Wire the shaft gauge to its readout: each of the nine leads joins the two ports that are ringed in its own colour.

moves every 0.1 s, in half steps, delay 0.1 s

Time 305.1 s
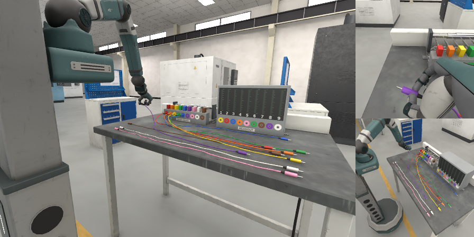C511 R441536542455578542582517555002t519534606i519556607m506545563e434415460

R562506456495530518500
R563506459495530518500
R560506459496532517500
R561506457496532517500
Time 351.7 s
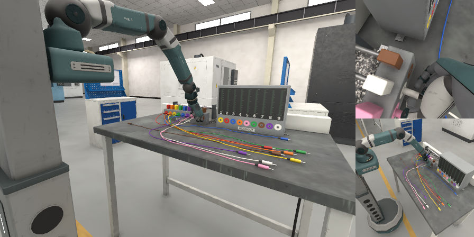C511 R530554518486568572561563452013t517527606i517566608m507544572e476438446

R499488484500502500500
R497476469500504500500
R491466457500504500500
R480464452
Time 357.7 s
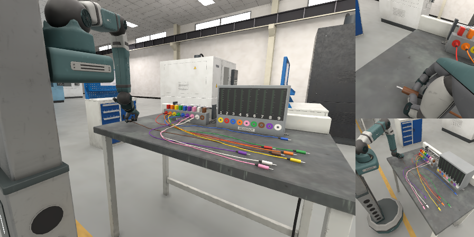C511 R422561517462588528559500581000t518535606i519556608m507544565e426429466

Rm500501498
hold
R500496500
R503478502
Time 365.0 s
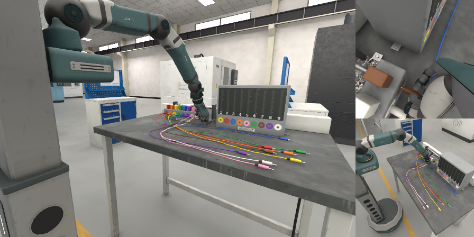C511 R537554511481573565566559454000t518536606i519556608m507545563e480439443

R513496519
R513494519
R513492519
R510492514
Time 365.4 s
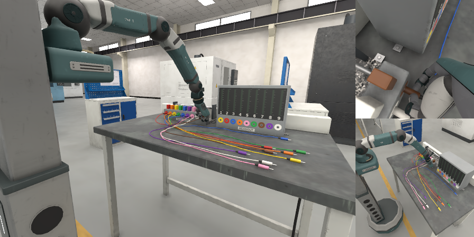C511 R538554512480573565566559454000t516536606i519556608m507545563e480441443

R509494516
R507498517
R509500516
R511502515
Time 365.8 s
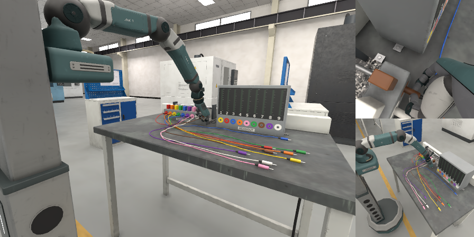C511 R538554512480573565566559453000t516536606i518556609m507545563e480441443

R512500514
R514498512t504519488i505481486
R510498507t501507497i501493496
R503498502t500499500i500501500
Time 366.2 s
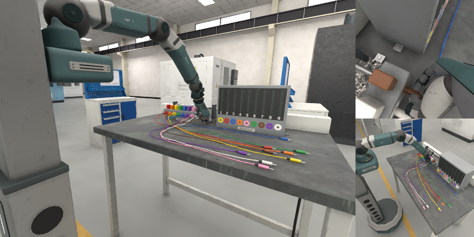C511 R538554512480573565566559453000t516536606i519556609m507545563e480441443

R500500500t501497501i500503500
R498502499t501495501i500505500
Rt501490502i499510499m500499505
R498500499t501490501m500499506
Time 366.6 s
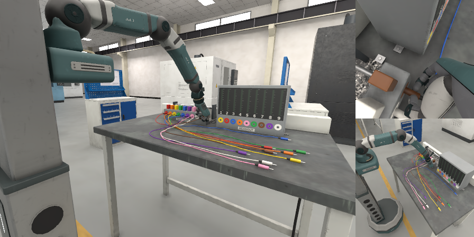C511 R538554512481573566567559454004t516533606i518559609m507545563e480440443

Rt501498499i499505499m500500506
Rt501502499m499500506
Ri500499500m499500506
hold
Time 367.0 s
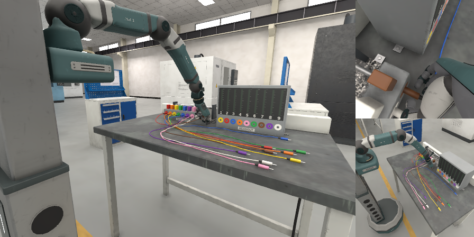C511 R538554512481573565567559454014t517527607i517567608m507544570e480440443

R500498497m500500502
R500486486500502500500
R499474470500504500500
R491466457500504500500
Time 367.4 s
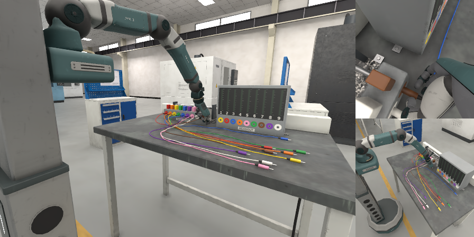C511 R538553511481573566566559453012t517528607i517566608m506544574e480438442

R480462452
R460464455498492496500
R444470466497480493500
R438480484496474492500
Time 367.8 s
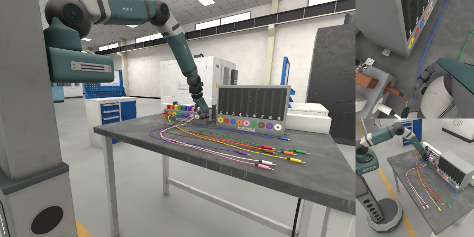C511 R533545501482573565567558454012t517528607i517566608m506544574e479424439

R440488499494470491500
R443492509495466489500
R446494511495466489500
R446496514495466489500
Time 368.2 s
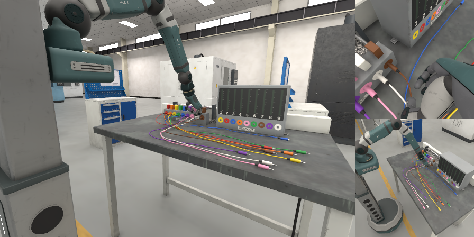C511 R520542499474577558580551469012t517528607i517566608m506544574e474415439

R445496516495466489500
R446496514495466489500
R446498514496466488500
R445498516496466488500
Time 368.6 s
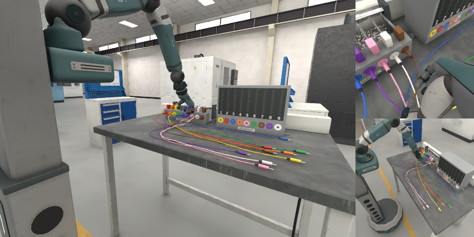C511 R508541501466581547590543490012t517528607i517566608m506544574e469412441

R445496516496466488500
R446496514496466488500
R448496515496466488500
R447496517496466488500
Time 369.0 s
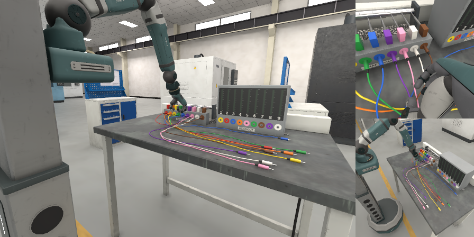C511 R496540503464586536593534513012t517528607i517566608m506544574e464409443

R448498515496466488500
R448498515496466488500
R446496514498466486500
R446496514499468487500
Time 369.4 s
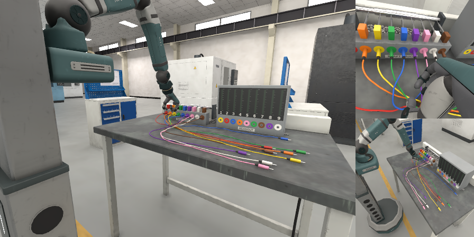C511 R485540506465590524589525537012t517528607i517566608m506544574e459407446

R448496515499468487500
R448496515498466486500
R448496515498466486500
R446498514498468486500
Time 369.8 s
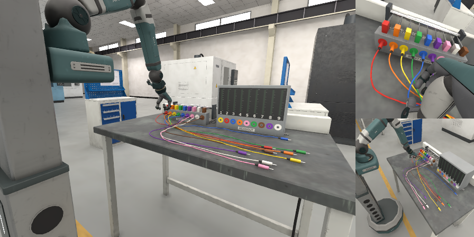C511 R475539508470594514579517558012t517528607i517566608m506544574e453406448

R446498514498468486500
R448496515498466486500
R448496515499466484500
R446496514500468486500
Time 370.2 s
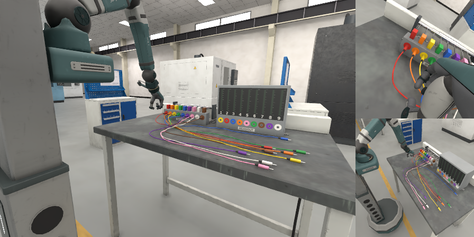C511 R464539510478597506563510577012t517528607i517566608m506544574e447405450

R448496512500468486500
R448496512500468486500
R448496515500468486500
R446498514500466486500
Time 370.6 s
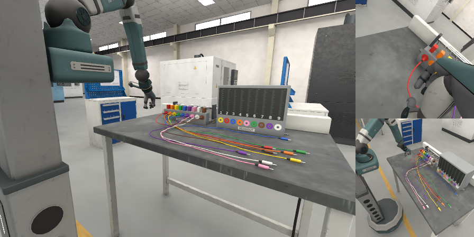C511 R453538513488599502543504590012t517528607i517566608m506544574e440404452

R446498514500466486500
R448496512501468484500
R448496512501468484500
R448496512501468484500
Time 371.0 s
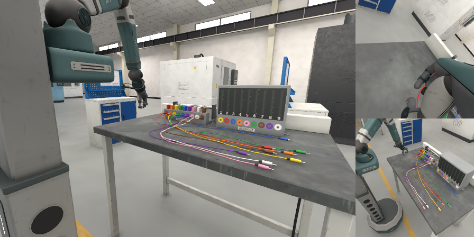C511 R442537516501600501519499598012t517528607i517566608m506544574e434404453

R446496514501468484500
R448498512501468484500
R448498512503468485500
R448498512504468483500
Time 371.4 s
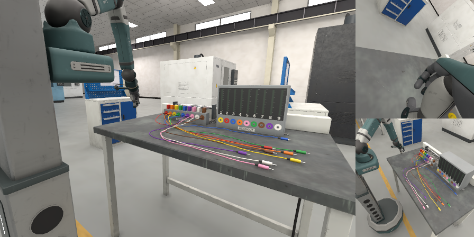C511 R432537519513599503494497600012t517528607i517566608m506544574e427403454

R448496512504468483500
R446496511504468483500
R445496513504468483500
R445496513504470483500
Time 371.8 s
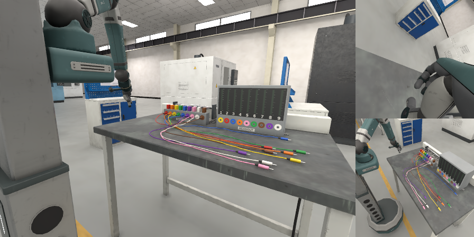C511 R421536521524596511469497595012t517528607i517566608m506544574e421404455

R448496512506470485500
R454498510506474485500
R460498509504478488500
R469498505502482490500
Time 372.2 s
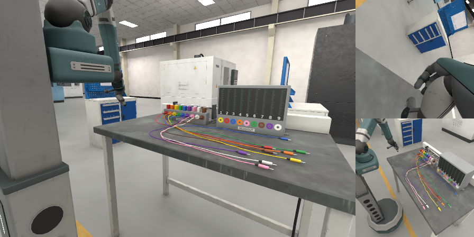C511 R410535524532592521448498586012t517528607i517566608m506544574e414405455

R479498502503488492500
R489500502
hold
R498500499500500500500
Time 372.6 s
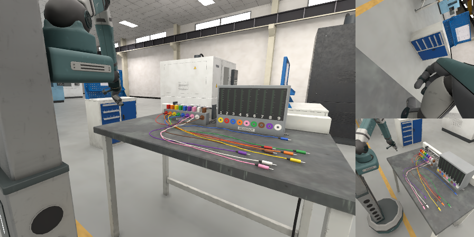C511 R406535525535590526440500580012t517528607i517566608m506544574e412405455

hold
hold
hold
B500500499
B500500494
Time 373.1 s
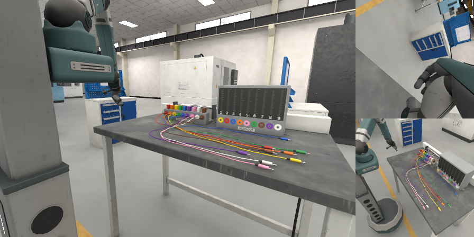C511 R406535525535590526440500580012t517528607i517566608m506544574e412405455

B500500487
B500500480
R502500501 B500500474
B500500468
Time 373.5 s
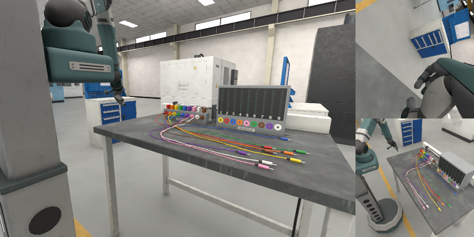C511 R411535525536590525443500582012t517528607i517566608m506544574e415405455

B500500462
R503500500 B500500455
B500500450
B500500445
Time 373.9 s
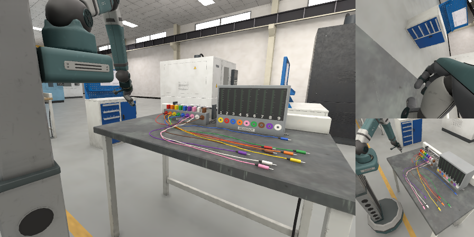C511 R429535525539590521453500588012t517528607i517566608m506544574e424405454

B500500441
B500500436
B500500432
B500500428
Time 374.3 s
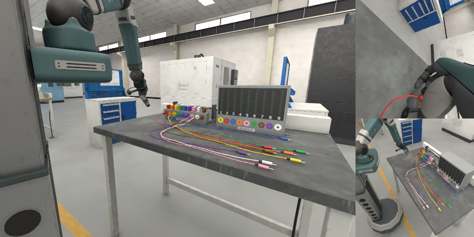C511 R456535519542590513470500595012t517528607i517566608m506544574e439405450

B500500426
R501498498 B500500423
B500500421
R501500498 B500500418
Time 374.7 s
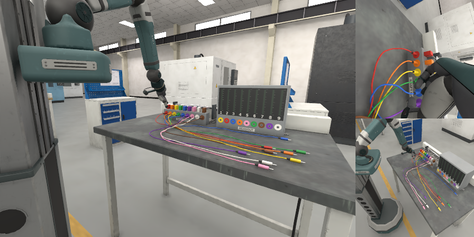C511 R489535505544590503492500600012t517528607i517566608m506544574e456405442

B500500417
B500500417
B500500417
B500500417
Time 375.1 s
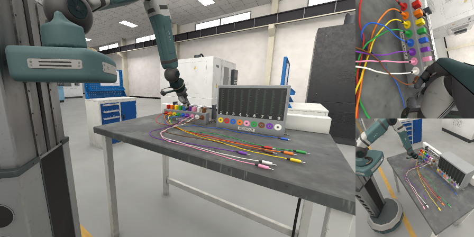C511 R520535481543590492517500598012t517528607i517566608m506544574e473405428

B500500417
B500500420
B500500421
B500500423
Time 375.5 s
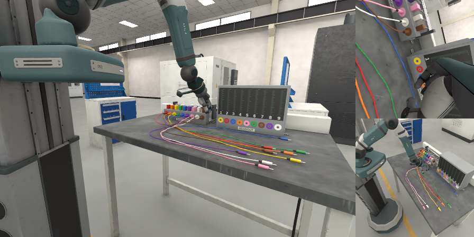C511 R544535450540590482542500591012t517528607i517566608m506544574e485405411

B500500427
B500500431
B500500435
B500500438
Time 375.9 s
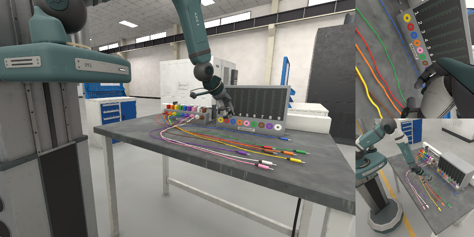C511 R558535418535590473561500579012t517528607i517566608m506544574e492405393

B500500443
R500500500 B500500448
B500500454
B500500460
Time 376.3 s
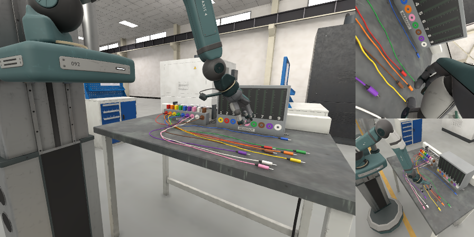C511 R564535391529590467574500567012t517528607i517566608m506544574e495405379

B500500465
R500498500 B500500471
B500500478
R499500502 B500500485
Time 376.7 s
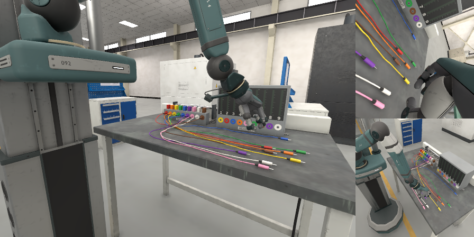C511 R565535374526590464581500558012t517528607i517566608m506544574e495405369

B500500491
B501500498
R500500500 B507500509
B517500522
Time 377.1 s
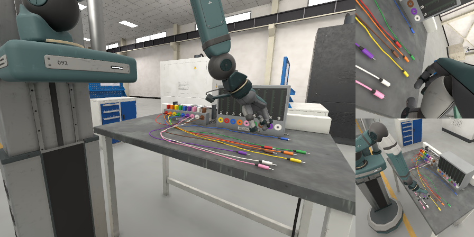C511 R565535370524590464583500556012t517528607i517566608m506544574e495405367

R503502500 B527501536
R504502501 B536502548
B544502557
R500500500500500500500 B551503563
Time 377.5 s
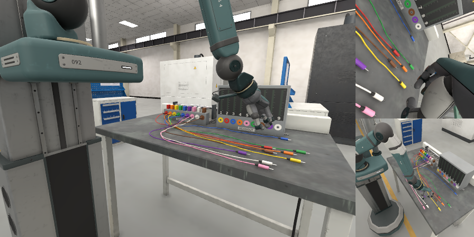C511 R574535380528590467577500564012t517528607i517566608m506544574e504405369

R501502498 B555503570
R502502501 B556504572
B556504573
B555504570
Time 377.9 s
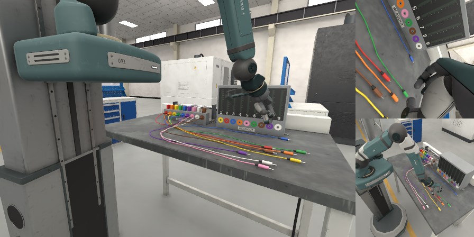C511 R589535401534590473561500579012t517528607i517566608m506544574e522405376

B552503565
R501500498 B545503557
B538502549
B530501537
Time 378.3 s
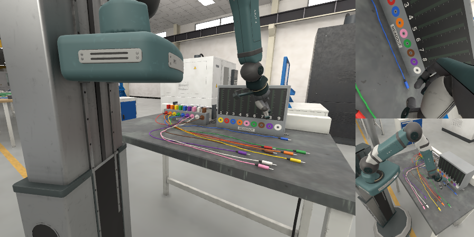C511 R599535424539590481544500590012t517528607i517566608m506544574e538405387

R498498499 B520501524
B510501513
R500498497
hold
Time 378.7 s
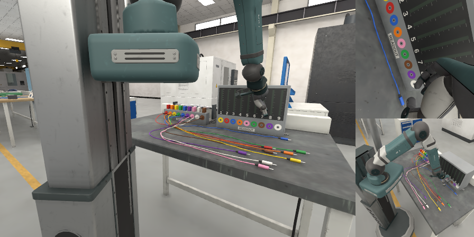C511 R602535434540590484537500593012t517528607i517566608m506544574e545405392

hold
R500500500
hold
hold
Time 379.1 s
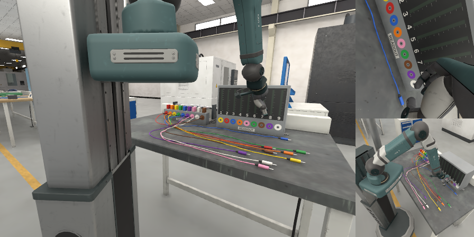C511 R601535434541590484537500593012t517528607i517566608m506544574e545405392

hold
hold
R513508499499504504500t499491502i499508500 B500500500
R524518500500510510500t498484507i498519510
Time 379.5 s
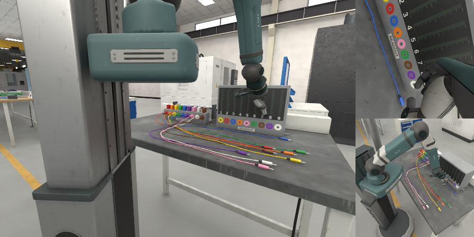C511 R601535434540590484537500593012t517528607i517566608m506544574e544405392

R533528498500514514500t498479514i497528517
R541534497497516518500t499473515i499527514
R544536496496518519500t500477510i500516506
R544536496499518519500i501509500
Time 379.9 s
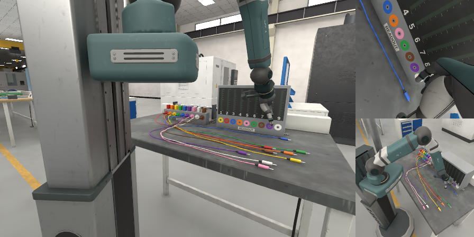C511 R609542434527594479547507588056t516500623i515598625m506544574e549411392

R541534497499518516500t499494500
R536530498500516514500t499498499
R526522498499512512500
R518516498499508509500
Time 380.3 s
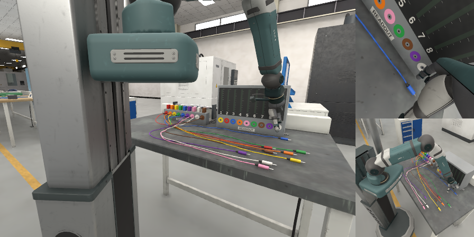C511 R617549433512596475556514582069t515490623i515604624m506544574e554421392

R511508498
hold
hold
hold
hold
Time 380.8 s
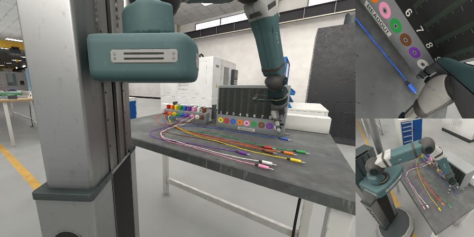C511 R619550433509596474558516580069t515490623i515604624m506544574e556424392

hold
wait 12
R500518500
R498536499
R497542498
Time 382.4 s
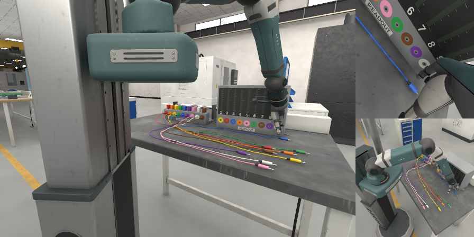C511 R618553433509596474558516580069t515490623i515604624m506544574e556425392

R496534495
R489520488
R483508479500500497500
R479502474
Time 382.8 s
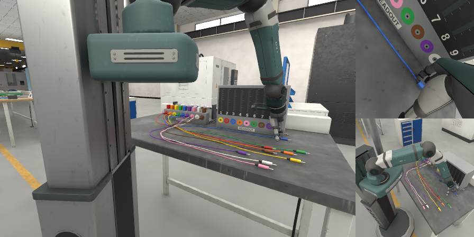C511 R617559431509596474558516580069t515490623i515604624m506544574e557430392

R479502471
R481500472i500499501
R481500472498498499500i500498501
R479500471
